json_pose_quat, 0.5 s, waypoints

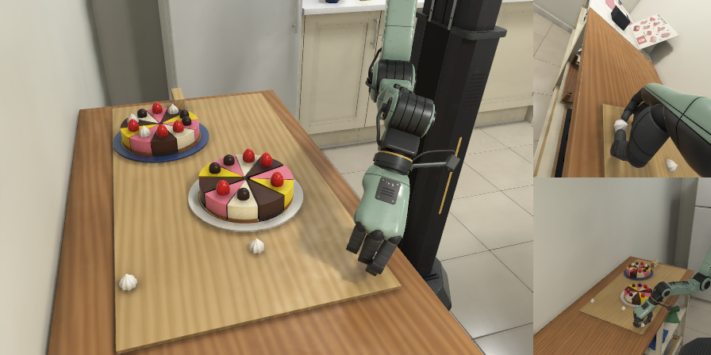R 405 561 25, 14 -9 -99, 56 83 0, 9, tips 23 35 129, 24 75 131, 8 52 83, -14 49 73. Base. Camera 753 1066 579, -25 -80 -55, -96 29 1
{"arm": {"position": [0.405, 0.561, 0.025], "rotation": [0.083, 0.291, 0.953, -0.023], "gripper": 0.009, "thumb": [0.023, 0.035, 0.129], "index": [0.024, 0.075, 0.131], "middle": [0.008, 0.052, 0.083], "ring": [-0.014, 0.049, 0.073]}, "base": [0.000, 0.000, 0.000]}

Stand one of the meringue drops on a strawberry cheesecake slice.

{"arm": {"position": [0.405, 0.561, 0.047], "rotation": [0.082, 0.291, 0.953, -0.024], "gripper": 0.007, "thumb": [0.023, 0.036, 0.128], "index": [0.025, 0.072, 0.130], "middle": [0.008, 0.052, 0.082]}}
